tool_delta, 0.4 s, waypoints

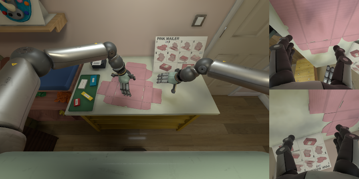R 235 597 489, -15 85 50, -97 -22 7, 118, tips 0 -69 146, 23 68 147, 0 68 147, -23 68 147. L -28 607 451, 31 95 1, 36 -13 93, 118, tips 0 68 146, 23 -68 147, 0 -68 147, -23 -68 147. Base. Head 0 55. Camera 731, 0 82 57, 100 0 0

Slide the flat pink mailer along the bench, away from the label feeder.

R496541525500500500487t500507501i500495500m500495500r500495500 L559520491486491443493t500493501i500504501m500504501r500504501 B500500500 E499500
